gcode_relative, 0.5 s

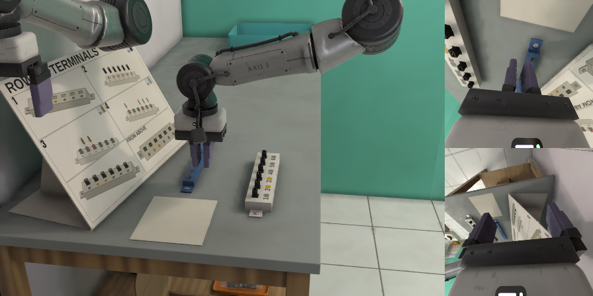R 507 -246 265, 0 0 -100, 0 -100 0, 94. L 248 -17 63, 0 0 -100, 0 -100 0, 12. Camera 1155 193 519, -89 -16 -42, -17 99 -2

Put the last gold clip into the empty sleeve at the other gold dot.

T1 G91 G1 X0.0 Y-0.1 Z0.0
T2 G91 G1 X-0.4 Y-23.6 Z-10.7
